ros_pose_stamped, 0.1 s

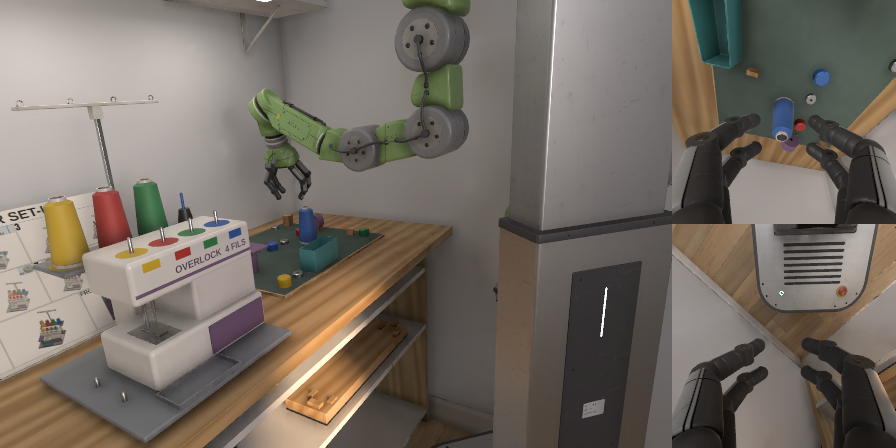R 229 -118 649, 0 0 -100, 0 100 0, 40, tips 18 -28 146, 18 28 147, -18 28 147, -18 -28 147. L 485 450 985, 27 -19 -94, 52 85 -3, 53, tips 18 34 146, 18 -34 146, -18 -34 146, -18 35 147. Base. Camera -758 586 1236, 94 -20 -27, -22 -97 -7
right_pose: {position: {x: 0.2291, y: -0.1179, z: 0.6493}, orientation: {x: 0.000, y: 1.000, z: -0.001, w: 0.000}}
right_gripper: {position: 0.0398}
right_thumb: {thumb_x: 0.0184, thumb_y: -0.0282, thumb_z: 0.1462}
right_index: {index_x: 0.0184, index_y: 0.0276, index_z: 0.1466}
right_middle: {middle_x: -0.0184, middle_y: 0.0276, middle_z: 0.1466}
right_ring: {ring_x: -0.0184, ring_y: -0.0276, ring_z: 0.1466}
left_pose: {position: {x: 0.4853, y: 0.4497, z: 0.9850}, orientation: {x: 0.265, y: 0.950, z: -0.058, w: 0.156}}
left_gripper: {position: 0.0528}
left_thumb: {thumb_x: 0.0182, thumb_y: 0.0345, thumb_z: 0.1462}
left_index: {index_x: 0.0184, index_y: -0.0343, index_z: 0.1463}
left_middle: {middle_x: -0.0184, middle_y: -0.0344, middle_z: 0.1465}
left_ring: {ring_x: -0.0184, ring_y: 0.0354, ring_z: 0.1467}
base: {forward: 0.0000, left: 0.0000, turn_left: 0.000}

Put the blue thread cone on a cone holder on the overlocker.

right_pose: {position: {x: 0.2292, y: -0.1180, z: 0.6493}, orientation: {x: 0.000, y: 1.000, z: -0.001, w: 0.001}}
right_gripper: {position: 0.0399}
right_index: {index_x: 0.0184, index_y: 0.0279, index_z: 0.1466}
right_middle: {middle_x: -0.0184, middle_y: 0.0279, middle_z: 0.1466}
right_ring: {ring_x: -0.0184, ring_y: -0.0279, ring_z: 0.1466}
left_pose: {position: {x: 0.5274, y: 0.4204, z: 0.9677}, orientation: {x: 0.341, y: 0.921, z: -0.069, w: 0.173}}
left_gripper: {position: 0.0530}
left_thumb: {thumb_x: 0.0182, thumb_y: 0.0346, thumb_z: 0.1462}
left_index: {index_x: 0.0184, index_y: -0.0342, index_z: 0.1463}
left_middle: {middle_x: -0.0184, middle_y: -0.0347, middle_z: 0.1465}
left_ring: {ring_x: -0.0184, ring_y: 0.0353, ring_z: 0.1467}
base: {forward: 0.0001, left: 0.0000, turn_left: 0.000}
